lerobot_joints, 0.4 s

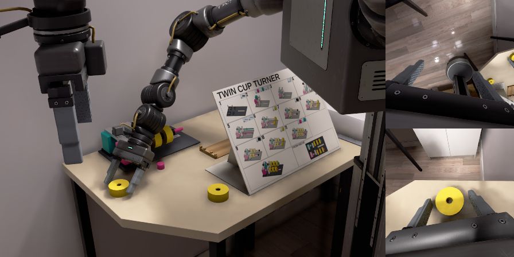R joints 60 42 -110 86 -2 -9 -108, 573 -210 23, 49 51 -71, 72 -69 0, 80. L joints 131 32 -129 89 -76 34 140, 560 332 439, 0 0 -100, 0 -100 0, 110. Torso joints 854. Camera 466 846 668, -9 -90 -42, -99 12 -4
{"right_j1.pos": 60.1, "right_j2.pos": 42.2, "right_j3.pos": -110.1, "right_j4.pos": 85.9, "right_j5.pos": -2.2, "right_j6.pos": -9.3, "right_j7.pos": -107.6, "right_grip.pos": 72, "left_j1.pos": 130.5, "left_j2.pos": 31.6, "left_j3.pos": -129.3, "left_j4.pos": 88.7, "left_j5.pos": -75.6, "left_j6.pos": 34.0, "left_j7.pos": 139.5, "left_grip.pos": 100, "t1.pos": 854.1}

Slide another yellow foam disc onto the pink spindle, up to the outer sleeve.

{"right_j1.pos": 59.3, "right_j2.pos": 41.7, "right_j3.pos": -110.1, "right_j4.pos": 84.8, "right_j5.pos": -1.6, "right_j6.pos": -8.9, "right_j7.pos": -108.0, "right_grip.pos": 72, "left_j1.pos": 130.5, "left_j2.pos": 31.6, "left_j3.pos": -129.3, "left_j4.pos": 88.7, "left_j5.pos": -75.6, "left_j6.pos": 34.0, "left_j7.pos": 139.5, "left_grip.pos": 100, "t1.pos": 854.1}
